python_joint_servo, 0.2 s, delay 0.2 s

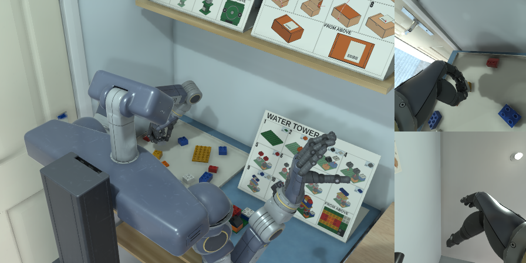R joints 23 20 24 144 33 -13 -50, 293 -414 530, 53 -74 42, -14 41 90, 96, tips 15 -12 123, 21 106 124, 4 106 125, -13 107 122, -28 104 102. L joints 32 91 -106 49 85 -111 153, 529 375 79, 1 1 -100, 75 -66 0, 25, tips 15 -26 124, 23 -66 126, 7 -67 125, -11 -43 56, -22 -42 51. Torso joints 545. Base. Camera -584 -744 1229, 62 53 -58, 65 -76 1
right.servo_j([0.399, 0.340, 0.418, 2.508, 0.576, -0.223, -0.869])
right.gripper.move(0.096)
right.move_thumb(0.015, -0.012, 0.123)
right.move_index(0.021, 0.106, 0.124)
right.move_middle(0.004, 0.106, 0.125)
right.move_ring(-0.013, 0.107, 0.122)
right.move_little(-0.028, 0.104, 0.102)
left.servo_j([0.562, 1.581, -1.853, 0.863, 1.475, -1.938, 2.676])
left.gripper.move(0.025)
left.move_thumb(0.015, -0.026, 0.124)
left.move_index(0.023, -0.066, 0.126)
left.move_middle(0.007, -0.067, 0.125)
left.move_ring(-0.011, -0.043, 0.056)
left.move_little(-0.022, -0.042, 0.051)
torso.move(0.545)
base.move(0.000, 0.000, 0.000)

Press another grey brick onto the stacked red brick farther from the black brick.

right.servo_j([0.397, 0.344, 0.420, 2.508, 0.574, -0.226, -0.869])
left.servo_j([0.453, 1.773, -2.034, 1.155, 1.748, -1.856, 2.803])
left.gripper.move(0.010)
left.move_thumb(0.019, -0.063, 0.108)
left.move_index(0.021, -0.046, 0.119)
left.move_middle(0.006, -0.049, 0.117)
left.move_ring(-0.010, -0.042, 0.056)
